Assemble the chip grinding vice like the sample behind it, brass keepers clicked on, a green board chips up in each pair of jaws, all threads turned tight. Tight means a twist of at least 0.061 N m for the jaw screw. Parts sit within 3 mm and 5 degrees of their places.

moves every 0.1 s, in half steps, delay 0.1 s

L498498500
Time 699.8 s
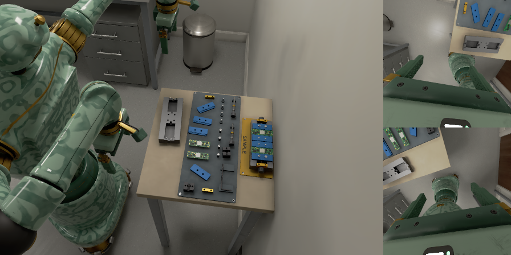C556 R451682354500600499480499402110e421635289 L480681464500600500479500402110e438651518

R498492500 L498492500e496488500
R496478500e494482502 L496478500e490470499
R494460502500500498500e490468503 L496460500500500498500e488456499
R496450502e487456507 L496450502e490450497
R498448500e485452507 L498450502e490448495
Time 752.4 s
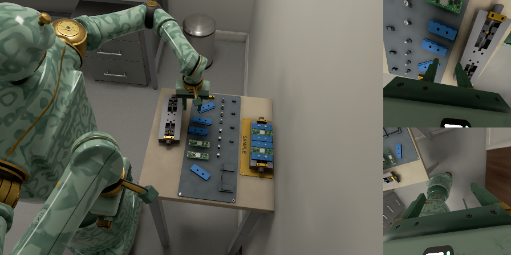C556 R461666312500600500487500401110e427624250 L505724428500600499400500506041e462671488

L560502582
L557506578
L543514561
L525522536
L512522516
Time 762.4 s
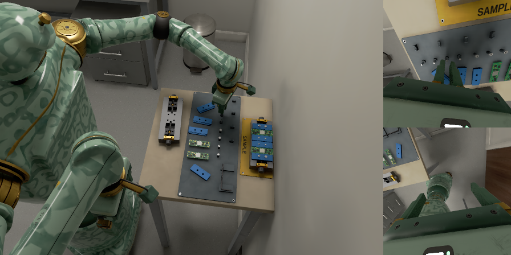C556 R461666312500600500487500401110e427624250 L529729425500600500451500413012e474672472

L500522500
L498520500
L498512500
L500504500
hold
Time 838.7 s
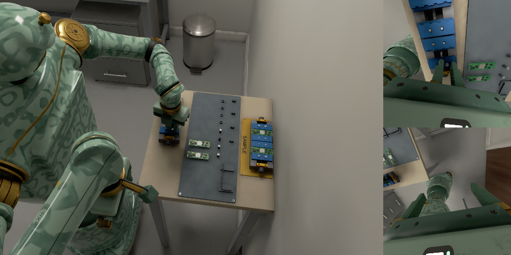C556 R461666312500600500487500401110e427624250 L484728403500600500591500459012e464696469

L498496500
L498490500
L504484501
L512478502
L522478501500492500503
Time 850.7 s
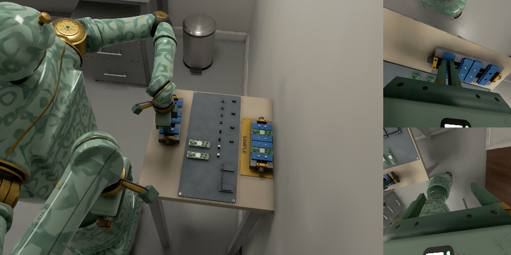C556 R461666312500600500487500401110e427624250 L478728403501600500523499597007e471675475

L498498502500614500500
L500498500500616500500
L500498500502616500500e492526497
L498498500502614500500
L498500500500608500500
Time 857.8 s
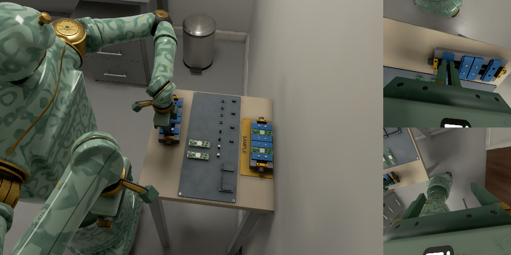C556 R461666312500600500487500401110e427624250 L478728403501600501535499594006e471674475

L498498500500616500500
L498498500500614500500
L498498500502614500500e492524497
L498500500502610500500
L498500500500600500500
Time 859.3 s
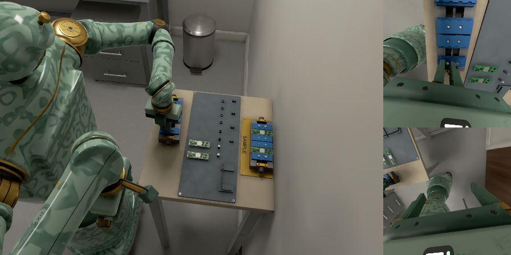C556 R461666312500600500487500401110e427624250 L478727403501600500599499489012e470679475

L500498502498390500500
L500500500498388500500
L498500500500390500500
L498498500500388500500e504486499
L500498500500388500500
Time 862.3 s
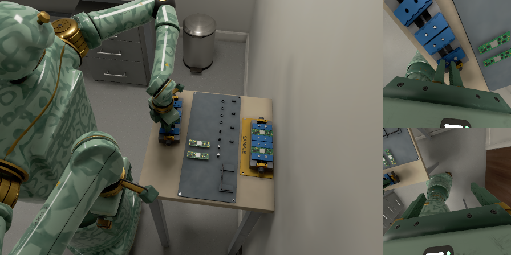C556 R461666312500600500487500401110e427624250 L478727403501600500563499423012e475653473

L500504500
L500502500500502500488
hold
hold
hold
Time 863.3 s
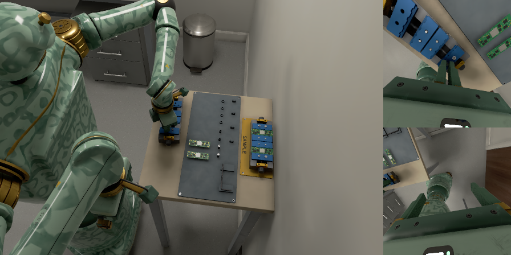C556 R461666312500600500487500401110e427624250 L478728403500600500525500403007e475656473

L498500502500614500500
L498500500500616500500
L500500500502616500500e498522502
L500500500502616500500
L500500500500616500500
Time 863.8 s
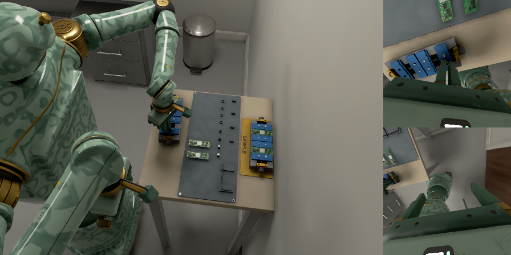C556 R461666312500600500487500401110e427624250 L478728403500600501425500434007e474661474

L498500500500614500500
L498500500500616500500
L498500500500618500500
L500500500500616500500
L500500500500616500500
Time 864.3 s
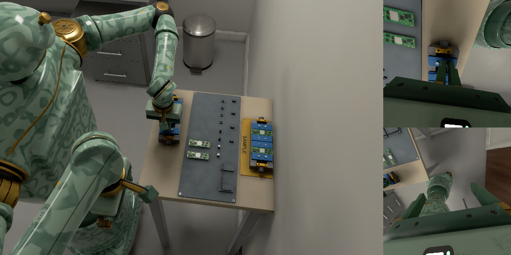C556 R461666312500600500487500401110e427624250 L478728403500600500407500538007e473665475

L498498498500614498500e494526501
L498498498500616498500
L498500500500616500500
L498500500500616500500
L498498500500618500500
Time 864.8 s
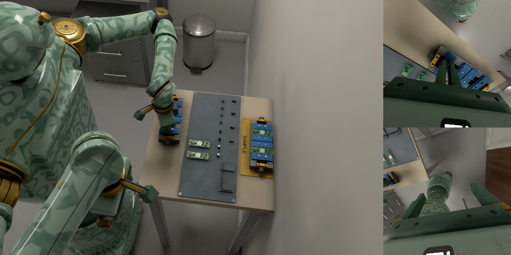C556 R461666312500600500487500401110e427624250 L478728403501600500491500600007e472671476

L498498500502616500500
L498498500502614500500
L498500500500616500500
L498500500500616502500
L500498500500616502500e492526497
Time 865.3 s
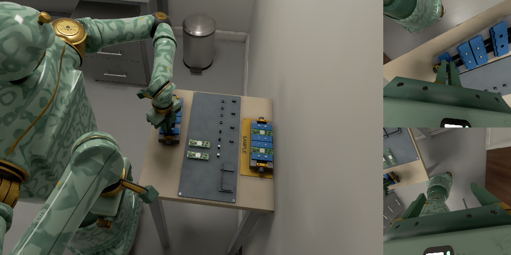C556 R461666312500600500487500401110e427624250 L478728403501600500585499552007e470676475

L500498500500610500500
L498498500500600500500
L498498500500576500500
L498498500500552500510
L500498500500528498505
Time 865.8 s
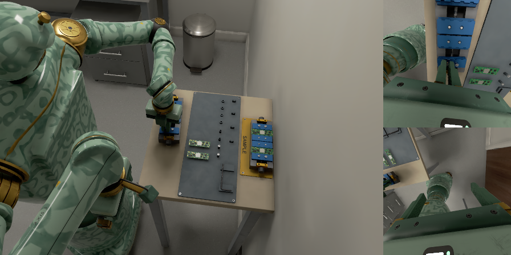C556 R461666312500600500487500401110e427624250 L478728403500600500594500467008e469681475

L500498500500504500500
L500494500500472500500
L500490500500442500500
L498492500500414500500
L498498500500396500500
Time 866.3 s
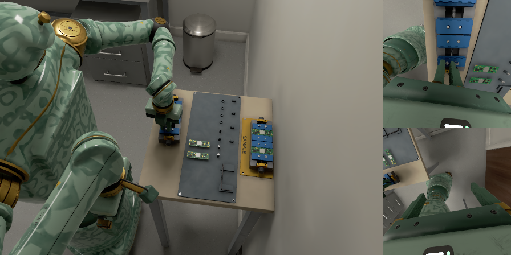C556 R461666312500600500487500401110e427624250 L478727403500600500599500489012e470678475

L500500500500390500500
L500500502500388500500
L500498502500388498500
L500498500498390498500
L500500500498388500500
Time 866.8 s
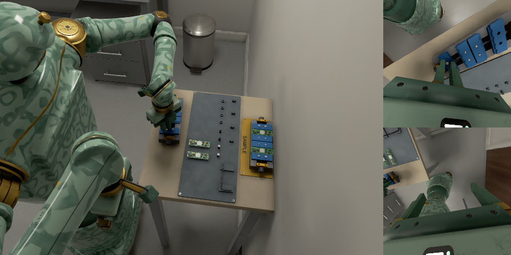C556 R461666312500600500487500401110e427624250 L478727403501600500559499581012e472672476

L498500500500388500500
L498498500500388500500
L500498500498390500500e502488500
L500500500500388500500
L498500500500388500500
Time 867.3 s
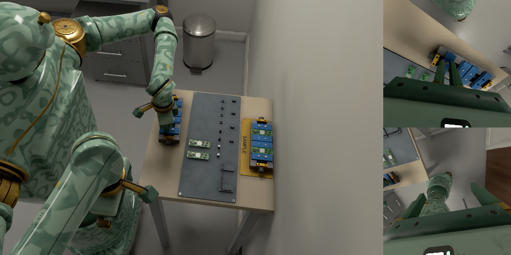C556 R461666312500600500487500401110e427624250 L478727403501600500457500591012e473667475

L500498500500390500500
L498500502500390500500
L498500502498388500500
L500498500498390500500
L500498500500388500500
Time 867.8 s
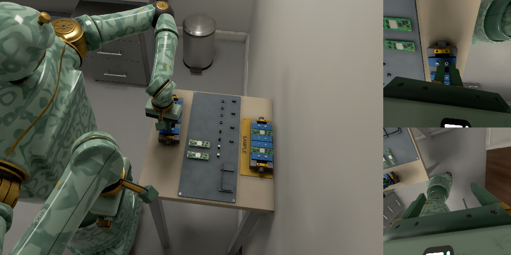C556 R461666312500600500487500401110e427624250 L478727403501600500400501506012e474662475

L498500500500388500500
L500500500500388500500
L500498500498388500500
L498498500498390500500
L498500502500390502500
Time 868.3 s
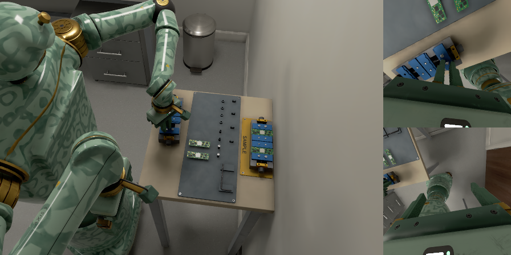C556 R461666312500600500487500401110e427624250 L478727403501600500446501416012e475656474

L500500500500388502500
L500500500500388500500
L498498500500390500500
L498498500498396500500
L498500500498436500500
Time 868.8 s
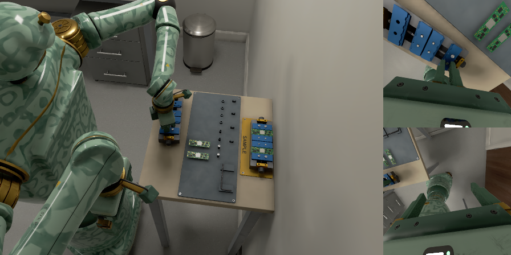C556 R461666312500600500487500401110e427624250 L478727403500600500547500412012e475652473

L500500500500476500500
hold
hold
L498502502
L500504502500500498500
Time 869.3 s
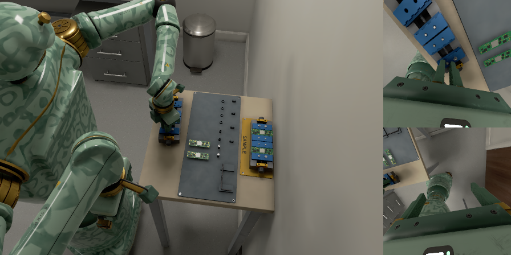C556 R461666312500600500487500401110e427624250 L478727403500600500563500422012e475651473

L500504500
L500502500500500500488
L498502500
hold
hold
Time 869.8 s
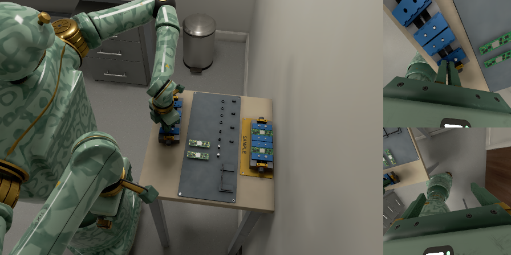C556 R461666312500600500487500401110e427624250 L478728403500600500563500423006e476652473

L500500500500508500500
L500500500500544500500
L498500500500582500500e497520506
L498500500500602500500
L500500500500612500500
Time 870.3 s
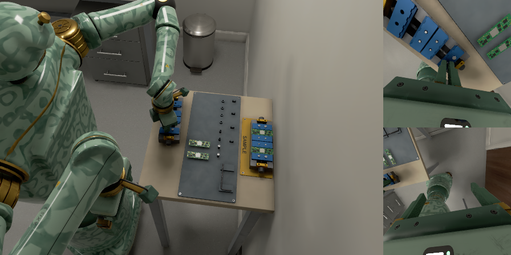C556 R461666312500600500487500401110e427624250 L478728403500600500526500403006e475655474

L500500500500616500500
L500500500500616498500
L498500500500616498500
L498500500500616500500
L498500498502616500500
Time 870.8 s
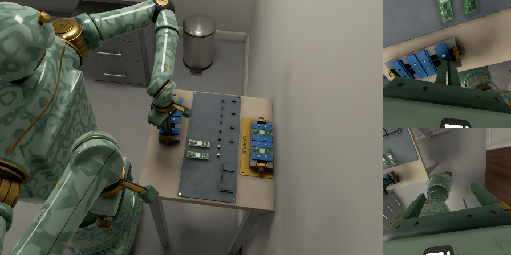C556 R461666312500600500487500401110e427624250 L478728403500600500425500433006e474659475

L500500500502616500500
L500500500500616500500
L500500500500614500500e495524503
L498500500500616500500
L498500498500616500500
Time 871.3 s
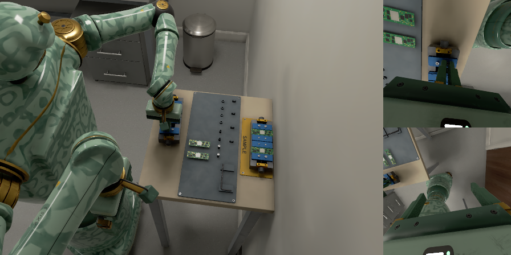C556 R461666312500600500487500401110e427624250 L478728403500600500407500537006e473665475

L498498498500616500500
L500498500500616500500
L500500500500614500500
L498500500500614500500
L498498500500616500500
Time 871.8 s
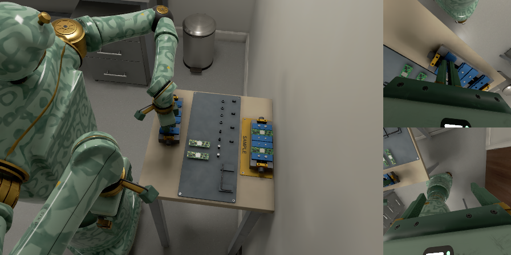C556 R461666312500600500487500401110e427624250 L478728403500600501491499600006e473669475

L498498500500616500500
L498498500500616500500e492526501
L498498500500616500500
L500500500500616500500
L500500500500616500500
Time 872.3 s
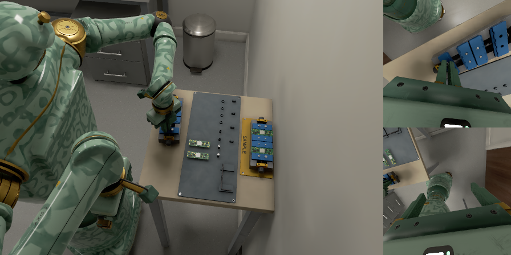C556 R461666312500600500487500401110e427624250 L478728403501600500585499552000e471675475

L500502500500610500500
L500500500500580500500
L498500500500536500500
hold
L500500500
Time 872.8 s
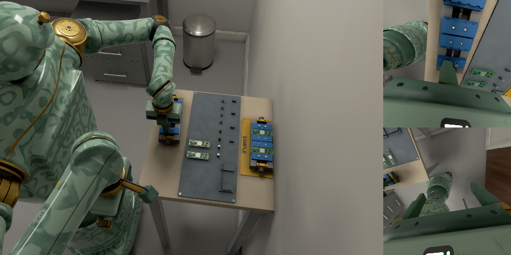C556 R461666312500600500487500401110e427624250 L478728403501600500599499485000e470678475

hold
L500498500
L500490500500494500500
L498480500500484500500
L498482500500464500500
L500492502500442500500
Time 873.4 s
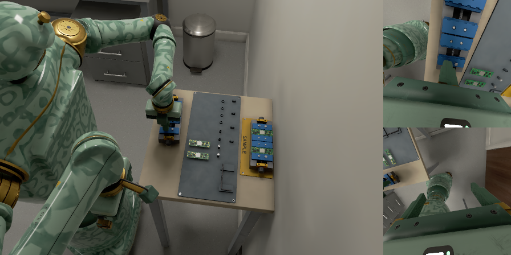C556 R461666312500600500487500401110e427624250 L478725403501600500600499495000e471675475

L500498502500430500500
L500498500500424500500
L498498500500418500500
L498496500500412500512
L500496500500410500500
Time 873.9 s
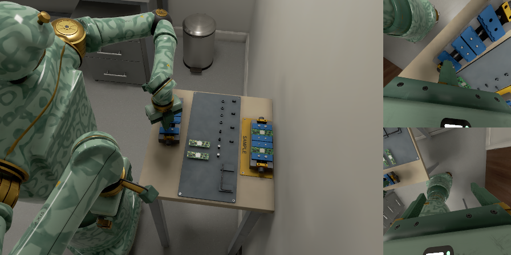C556 R461666312500600500487500401110e427624250 L478725403500600501579499561000e472670475

L500498500500408500500
L500500500500410500500
L500498500500412500500
L498498500500410500500
L498498500500410500500
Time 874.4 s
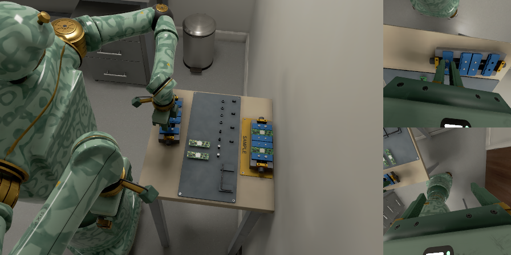C556 R461666312500600500487500401110e427624250 L478724403500600501505499600012e473665475

L498498500500410500500
L500498500500410500500
L500498500500410500500
L498498500500410500500
L498498500500410500500
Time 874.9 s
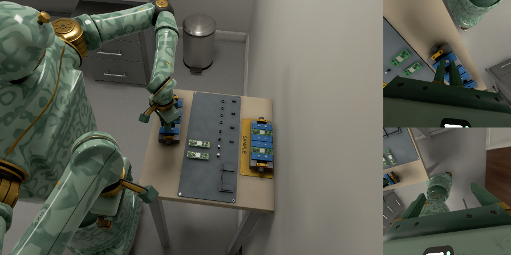C556 R461666312500600500487500401110e427624250 L478724403500600500427499568012e474660475

L500498500500410500500
L500498500500410500500
L500498500500410500500
L498498500500410502500
L498498502500410502500
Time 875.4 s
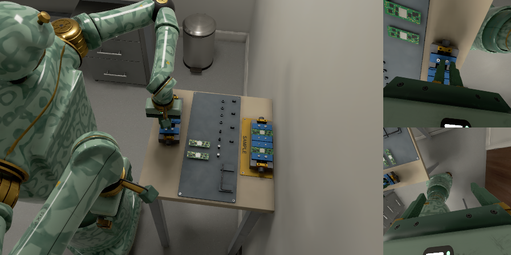C556 R461666312500600500487500401110e427624250 L478724403500600500401500489012e475655474

L500498500500410500500
L500498500500410500500
L498498500500410500500
L498498500500410500500
L500498500500410500500
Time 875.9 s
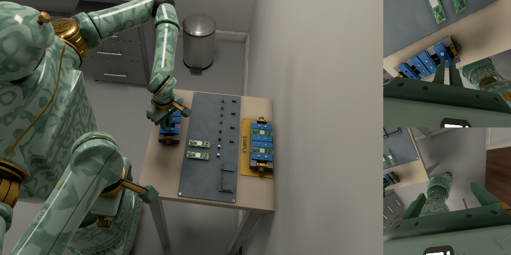C556 R461666312500600500487500401110e427624250 L478724403500600500444500417012e475651474

L500498500500412500500
L500500502500410500500
L500500502500410500500
L498500502500418500500
L498500502500428500500
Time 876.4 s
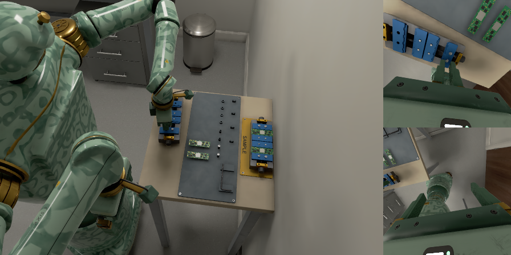C556 R461666312500600500487500401110e427624250 L478724403500600500525500403012e475646472

L500500500500440500500
L500502500500456500500
L500506500500474500500
L500508500
L498508500
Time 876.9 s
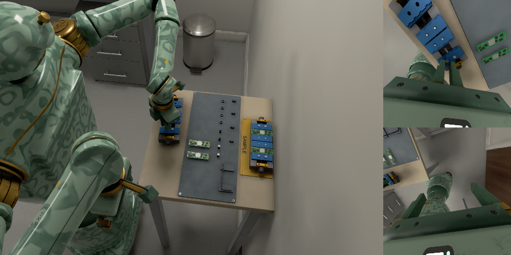C556 R461666312500600500487500401110e427624250 L478725403500600500564500423012e476645471

L498506502
hold
hold
hold
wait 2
L500508498
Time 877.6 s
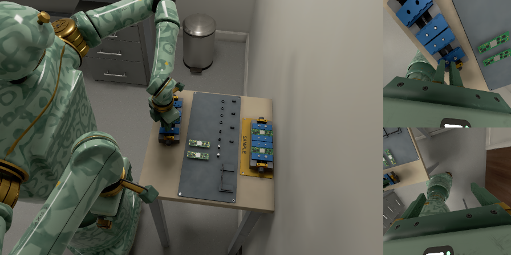C556 R461666312500600500487500401110e427624250 L478726404500600500563500423012e476646471

L498516498
L498514500
L500506500500500500488
L500502500
hold
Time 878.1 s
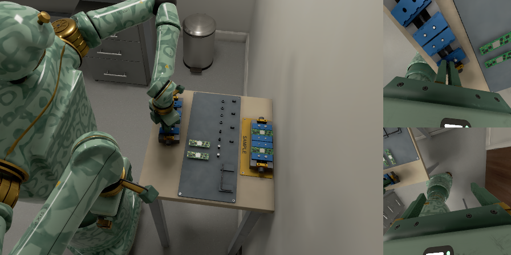C556 R461666312500600500487500401110e427624250 L478729403500600500563500422006e476647471

hold
L498500500500506500500
L498500500500542500500
L498500500500582500500
L500500500500604500500
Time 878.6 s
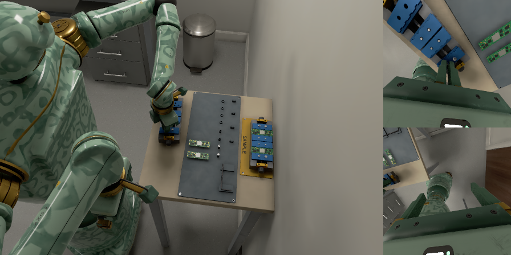C556 R461666312500600500487500401110e427624250 L478729403500600500535500406006e476649471

L500500500500612500500
L500500500500614500500
L500500500502616500500
L500500500502616500500
L498500498500616500500e497524506
